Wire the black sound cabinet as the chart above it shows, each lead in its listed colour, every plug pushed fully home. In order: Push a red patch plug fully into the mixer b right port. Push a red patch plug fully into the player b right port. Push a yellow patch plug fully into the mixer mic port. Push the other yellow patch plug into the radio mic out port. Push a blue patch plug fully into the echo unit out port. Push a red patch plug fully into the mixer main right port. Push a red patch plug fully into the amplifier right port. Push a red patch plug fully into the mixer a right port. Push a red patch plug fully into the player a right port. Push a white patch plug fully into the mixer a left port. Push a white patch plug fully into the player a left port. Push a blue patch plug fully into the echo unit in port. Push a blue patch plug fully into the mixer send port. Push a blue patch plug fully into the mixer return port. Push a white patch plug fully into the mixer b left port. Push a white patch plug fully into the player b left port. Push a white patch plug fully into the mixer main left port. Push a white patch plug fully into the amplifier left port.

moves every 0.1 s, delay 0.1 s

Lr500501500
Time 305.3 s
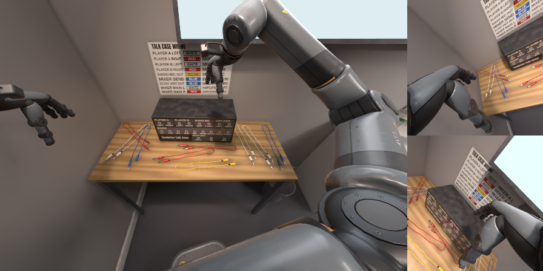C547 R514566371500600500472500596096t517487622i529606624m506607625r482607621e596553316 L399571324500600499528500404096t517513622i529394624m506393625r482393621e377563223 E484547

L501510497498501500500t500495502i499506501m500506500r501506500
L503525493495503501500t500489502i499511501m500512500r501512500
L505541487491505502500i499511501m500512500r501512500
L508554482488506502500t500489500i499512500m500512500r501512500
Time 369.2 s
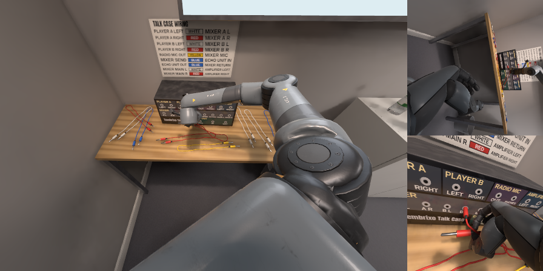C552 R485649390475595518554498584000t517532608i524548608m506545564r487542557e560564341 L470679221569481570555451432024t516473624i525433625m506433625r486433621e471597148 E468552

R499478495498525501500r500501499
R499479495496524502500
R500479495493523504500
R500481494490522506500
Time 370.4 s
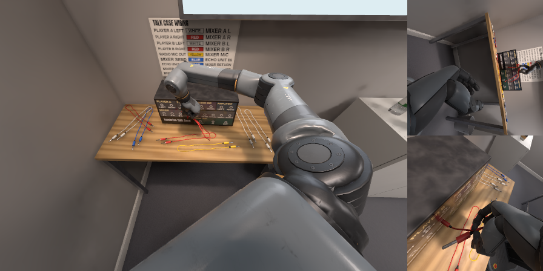C552 R484629382462592513592538500000t515537607i524549611m506545564r486543557e557564340 L470678220569481570555451432024t516473624i525433625m506433625r486433621e471597147 E468552

R500493481497520514500m500499504r500499504
R500500482498520514500t501502499i499490492
R501512490498520514500t501503499
R500518499498520514500t501504499i500494495
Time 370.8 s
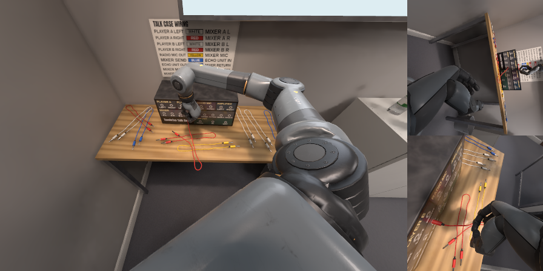C552 R483627377450583523578555471000t517537606i524547609m506544568r487542560e564566340 L470679221569480570555451432024t516473624i525433625m506433625r486433621e471597149 E468552

R499518504499518512500t501505498i499493494r500500499
R499515504501515510500i500496496m500500499
R500514503501509507500t502506498
R500515503501504504500t502505498m500500497r500501498
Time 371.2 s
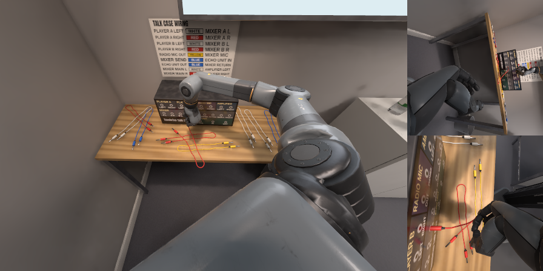C552 R482634378444575536559566453000t517538606i524547608m506544567r487542560e570571336 L470679220569481570555451432024t516473624i525433625m506433625r486433621e471597148 E468552

R500511503500502502500t501499500i500501499m500500497r500501497
R500505502t500498501m500501499r500500499
Rm500500501r500499501
Rm500500503r500499502
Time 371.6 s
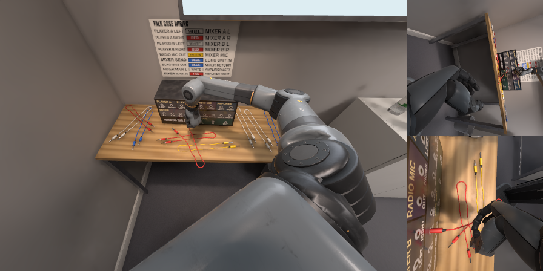C552 R482638379443573537555568452000t517537606i524549608m506544565r487542558e570573336 L470679220569481570555451432024t516473624i525433625m506433625r486433621e471597148 E468552

Rt501501500i500498499m500500503r500499503
Rt501506497i499494496m500500502r500500502
Rt502506498i500495497
Rt501499500i501504499m500500503r500500502
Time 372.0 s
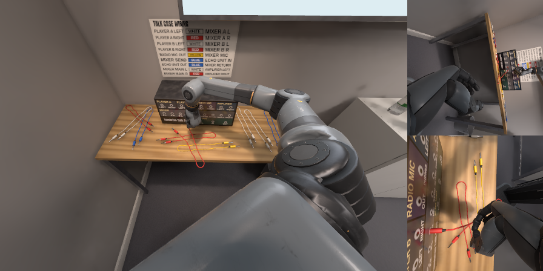C552 R483638379443573537556568452000t517538606i524548607m506544568r487541561e570573336 L470679221569481570555451432024t516473624i525433625m506433625r486433621e471597148 E468552

Rt500491502i501515501m500500505r500499505
Rt500487502i502518502m500500506r500499505
Rr500499504
Rt500495500r500500502
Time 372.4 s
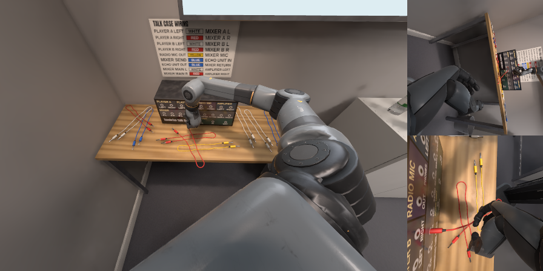C552 R483638379443573537556568452008t517529608i525563609m506544573r487540565e570573336 L470679221569481570555451432024t516473624i525433625m506433625r486433621e471597148 E468552

Ri500501500m500500501
hold
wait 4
R500494500
R500482500
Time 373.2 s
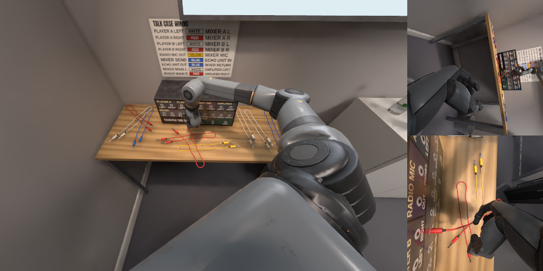C552 R483638379443573537556568452012t517527607i526566609m506544575r487540567e570573336 L470679221569481570555451432024t516473624i525433625m506433625r486433621e471597148 E468552

R499469500500498497500
R498461500500493490500
R490462503501488484500
R475473507502486481500
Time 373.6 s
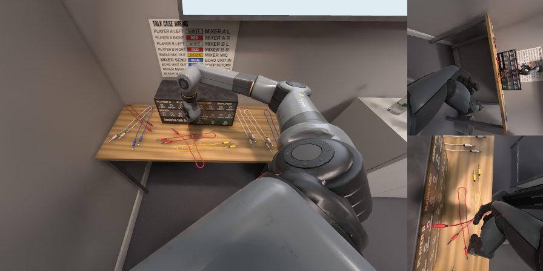C552 R482624380447578534565562456012t517526607i526566609m506544575r487540567e568568338 L470679221569481570555451432024t516473624i525433625m506433625r486433621e471597148 E468552

R463488510503485478500
R460507511504484477500
R465523510506484478500
R477535507508484479500
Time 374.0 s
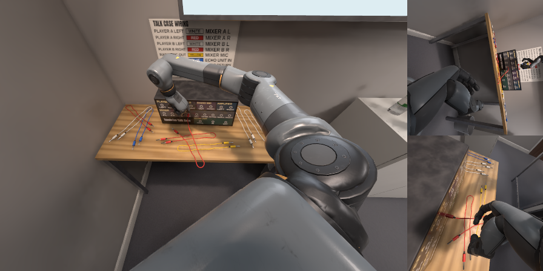C552 R469623383467590527589540477012t517526607i526566609m506544575r487540567e544563342 L470679220569480570555451432024t516473624i525433625m506433625r486433621e471597148 E468552

R488543504510484479500
R496547502511484480500
R499549501509483484500
R500553501505482491500
